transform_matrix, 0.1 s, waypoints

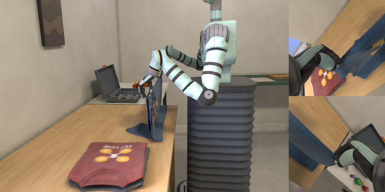R 355 -316 233, -18 0 -98, 98 0 -18, 0, tips 14 35 103, 18 49 105, 4 48 104. L 356 299 232, -18 0 -98, -98 0 18, 1, tips 14 -35 103, 17 -49 105, 5 -47 105. Base. Camera 169 1519 517, 16 -96 -22, -99 -16 -3
right matrix: 0.002 0.984 -0.180 0.355 1.000 -0.002 0.000 -0.316 -0.001 -0.180 -0.984 0.233; gripper: 0.000; thumb: 0.014 0.035 0.103; index: 0.018 0.049 0.105; middle: 0.004 0.048 0.104
left matrix: -0.003 -0.983 -0.182 0.356 -1.000 0.003 0.003 0.299 -0.002 0.182 -0.983 0.232; gripper: 0.001; thumb: 0.014 -0.035 0.103; index: 0.017 -0.049 0.105; middle: 0.005 -0.047 0.105
base: 0.000 0.000 0.000

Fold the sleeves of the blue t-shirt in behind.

right matrix: 0.004 0.985 -0.175 0.372 1.000 -0.004 -0.002 -0.316 -0.003 -0.175 -0.985 0.227; thumb: 0.017 0.064 0.086; index: 0.016 0.027 0.094; middle: 0.004 0.038 0.099
left matrix: -0.002 -0.986 -0.167 0.373 -1.000 0.002 0.002 0.299 -0.002 0.167 -0.986 0.226; gripper: 0.000; thumb: 0.017 -0.064 0.086; index: 0.016 -0.027 0.094; middle: 0.004 -0.037 0.100
base: 0.000 0.000 0.001
